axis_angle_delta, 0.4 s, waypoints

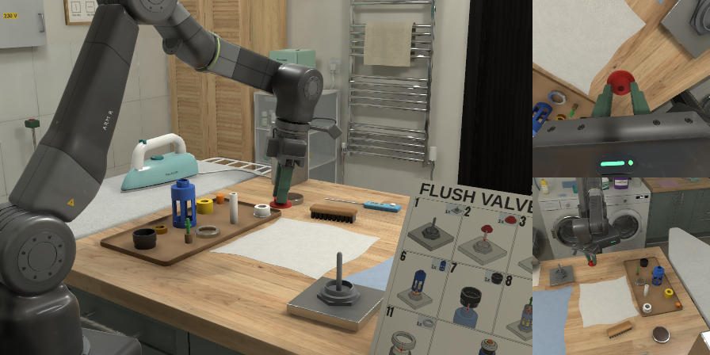R 527 -241 1025, -8 15 -98, -86 -51 -1, 27. Base. Camera -639 -662 1395, 90 35 -26, 36 -93 -1

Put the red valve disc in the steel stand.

position: -10.5 -12.9 0.3; rotation: -0.11 0.13 -0.99 2.1; gripper: 2.4
base: 0.0 0.0 0.0
